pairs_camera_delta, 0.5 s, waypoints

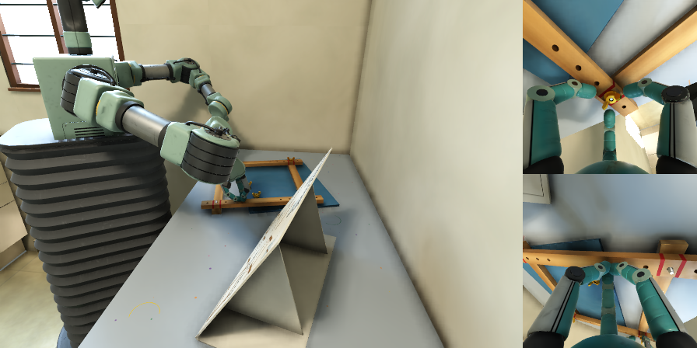R -66 77 951, 27 82 51, -83 -7 55, 0, tips 0 -6 146, 2 4 145, -8 0 146. L -168 -47 1262, -2 91 41, -14 40 -90, 42, tips 0 29 133, 25 -15 132, -24 -15 132. Base. Camera 500, 1 -91 -41

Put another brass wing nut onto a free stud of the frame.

R: position x=+0 y=+3 z=+1 rotation rx=-0.1 ry=-0.1 rz=+0.3 grip=+31 thumb thumb_x=+0 thumb_y=+23 thumb_z=-16 index index_x=-25 index_y=-17 index_z=-23 middle middle_x=+31 middle_y=-15 middle_z=-26 | L: position x=-1 y=+1 z=+0 rotation rx=+0.5 ry=-35.0 rz=-15.5 grip=+1 thumb thumb_x=+0 thumb_y=+0 thumb_z=+0 index index_x=+0 index_y=+0 index_z=+0 middle middle_x=+0 middle_y=+0 middle_z=+0 | base forward=+0 left=+0 turn_left=+0.0
